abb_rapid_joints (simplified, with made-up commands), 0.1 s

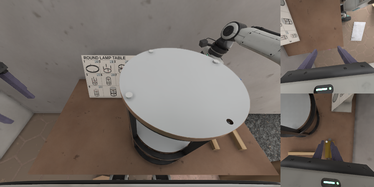R joints 88 42 -90 60 103 -82 -66, 593 -292 835, 3 25 -97, 99 -12 0, 29. L joints 85 86 -68 116 97 -106 -62, 347 421 932, 0 0 -100, -100 4 0, 90. Torso joints 278. Base. Head 0 50. Camera 147 0 1242, 64 0 -77, 0 -100 0
T_ROB_R: MoveAbsJ [88.2,41.7,-90.0,60.2,102.6,-82.2,-65.8], v10, fine, tool0;
T_ROB_R: g_MoveTo 29.1;
T_ROB_L: MoveAbsJ [85.4,86.1,-68.0,115.6,97.4,-106.0,-62.0], v10, fine, tool0;
T_ROB_L: g_MoveTo 89.8;
Set_torso [277.7];
Set_base [0.0,0.0,0.0];
Set_head [-0.1,49.9];

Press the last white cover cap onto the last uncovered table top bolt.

T_ROB_R: MoveAbsJ [82.7,40.7,-91.5,58.0,102.6,-75.7,-67.4], v400, fine, tool0;
T_ROB_L: MoveAbsJ [85.3,86.1,-68.1,115.7,97.3,-105.9,-62.0], v10, fine, tool0;
Set_base [-0.1,0.0,0.0];
